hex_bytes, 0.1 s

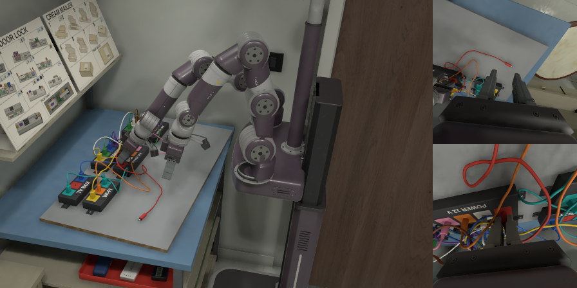R -308 1000 1550, -52 84 14, -28 -1 -96, 12. L -106 872 1284, -24 97 2, -9 0 -100, 36. Base. Camera 1074, 3 51 86, 100 -6 0

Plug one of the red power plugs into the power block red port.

81B7FD81A80680E7FBFB38057FE7FB8008008009F3800800800
